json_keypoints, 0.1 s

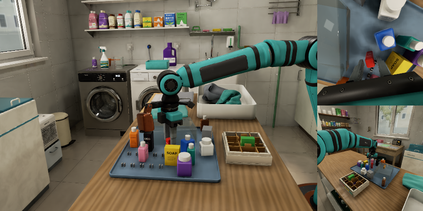R 764 288 885, 0 0 -100, -69 72 0, 37. Base. Camera 541 1150 1293, 28 -91 -29, -96 -29 -3
{"arm": {"points": [763.8, 288.5, 1004.9, 783.7, 267.6, 885.1, 744.7, 308.7, 884.8]}, "base": [0.0, 0.0, 0.000]}

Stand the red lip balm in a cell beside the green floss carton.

{"arm": {"points": [763.5, 287.8, 1002.7, 783.5, 267.5, 882.8, 744.5, 308.5, 882.7]}, "base": [0.1, 0.2, 0.000]}
